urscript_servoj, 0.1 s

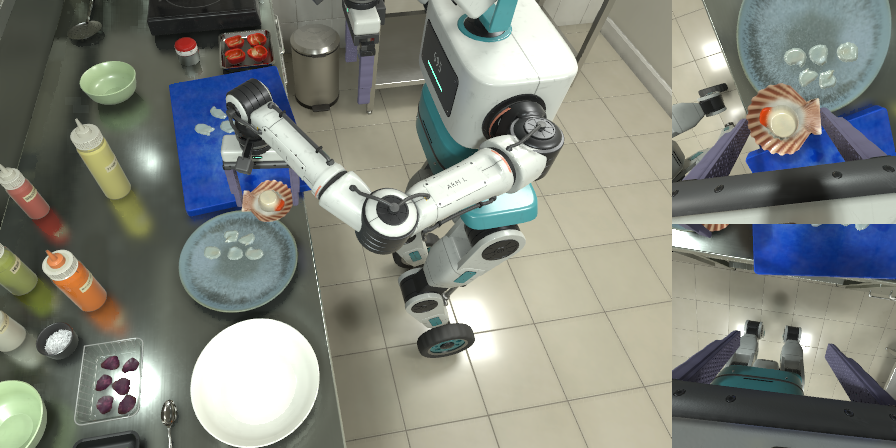R joints 126 23 -84 109 -52 97 -90, 301 -46 240, 0 0 -100, 0 -100 0, 128. L joints 91 26 -77 80 88 -104 137, 523 133 94, 0 0 -100, 99 -14 0, 105. Torso joints 350. Camera 486 762 885, -10 -56 -82, -99 17 0
servoj([2.2003, 0.3985, -1.4649, 1.8956, -0.9043, 1.6921, -1.5677]) # right
rq_move(0) # right
servoj([1.5826, 0.4482, -1.3356, 1.4033, 1.5390, -1.8142, 2.3865]) # left
rq_move(45) # left
set_torso([0.350])

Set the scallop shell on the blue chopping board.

servoj([2.1989, 0.4002, -1.4653, 1.8992, -0.9059, 1.6900, -1.5672]) # right
servoj([1.5839, 0.3330, -1.3407, 1.3799, 1.5365, -1.8018, 2.5095]) # left
rq_move(57) # left
set_torso([0.352])
